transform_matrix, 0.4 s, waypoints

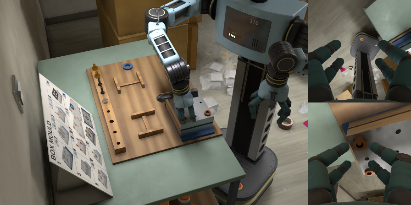R 485 16 116, -17 11 -98, -70 -71 4, 32, tips 19 -24 131, 19 24 131, -19 24 131, -19 -24 131. L 420 279 246, -1 0 -100, 39 -92 0, 61, tips 19 39 131, 19 -39 131, -19 -38 131, -19 38 131. Base. Camera 1219 568 1037, -52 -51 -68, -68 73 -4
right matrix: 0.690 -0.703 -0.172 0.485 -0.695 -0.710 0.112 0.016 -0.201 0.042 -0.979 0.116; gripper: 0.032; thumb: 0.019 -0.024 0.131; index: 0.019 0.024 0.131; middle: -0.019 0.024 0.131; ring: -0.019 -0.024 0.131
left matrix: 0.922 0.387 -0.007 0.420 0.387 -0.922 -0.004 0.279 -0.008 0.001 -1.000 0.246; gripper: 0.061; thumb: 0.019 0.039 0.131; index: 0.019 -0.039 0.131; middle: -0.019 -0.038 0.131; ring: -0.019 0.038 0.131
base: 0.000 0.000 0.000

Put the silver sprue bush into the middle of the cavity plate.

right matrix: 0.618 -0.771 -0.157 0.505 -0.759 -0.636 0.137 -0.047 -0.206 0.034 -0.978 0.139; gripper: 0.034; thumb: 0.019 -0.025 0.131; middle: -0.019 0.025 0.131
left matrix: 0.922 0.387 -0.007 0.420 0.387 -0.922 -0.002 0.279 -0.007 -0.001 -1.000 0.247
